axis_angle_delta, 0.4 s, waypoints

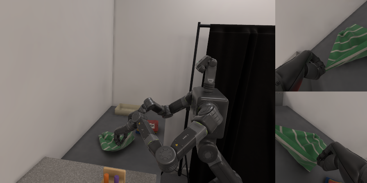R 488 -99 132, 7 -1 -100, 100 -7 7, 0, tips 14 39 125, 22 49 125, 4 48 125, -13 47 122, -28 49 110. L 514 159 133, 7 -1 -100, -99 10 -7, 0, tips 16 -39 124, 21 -51 126, 7 -49 127, -13 -47 122, -28 -49 109. Base. Camera 258 1221 760, 15 -96 -26, -98 -17 6

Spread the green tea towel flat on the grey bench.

right position: 0.1 0.1 0.2; rotation: 0.78 0.59 0.21 0.1; thumb: 0.5 3.8 -2.0; index: -0.4 -2.2 -1.1; middle: 0.1 -1.0 -0.6; ring: 0.0 0.0 0.0; little: 0.0 0.0 0.0
left position: 0.0 0.1 0.2; rotation: 0.03 0.56 -0.83 0.8; thumb: 0.3 -3.5 -1.9; index: -0.2 2.0 -1.0; middle: -0.2 1.2 -0.7; ring: 0.0 0.0 0.0; little: 0.0 0.0 0.0
base: 0.0 0.0 0.0
